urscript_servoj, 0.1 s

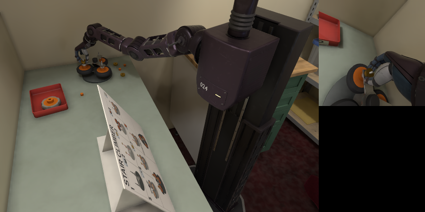R joints 10 59 55 44 29 -65 -14, 267 -756 104, 0 1 -100, 58 -81 -1, 22, tips 12 22 105, 20 57 105, 5 57 105, -9 33 55, -18 33 49. Torso joints 708. Base. Camera 629 371 746, -47 -60 -65, -80 61 2
servoj([0.1768, 1.0228, 0.9543, 0.7729, 0.5035, -1.1300, -0.2504])
rq_move(185)
set_thumb([0.012, 0.022, 0.105])
set_index([0.020, 0.057, 0.105])
set_middle([0.005, 0.057, 0.105])
set_ring([-0.009, 0.033, 0.055])
set_little([-0.018, 0.033, 0.049])
set_torso([0.708])
set_base([0.000, 0.000, 0.0000])

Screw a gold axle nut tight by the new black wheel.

servoj([0.2663, 1.1233, 0.9254, 0.5238, 0.7016, -1.1082, -0.6590])
rq_move(236)
set_thumb([0.013, 0.032, 0.102])
set_index([0.019, 0.053, 0.104])
set_middle([0.005, 0.053, 0.103])
set_ring([-0.009, 0.034, 0.054])
set_little([-0.018, 0.033, 0.050])
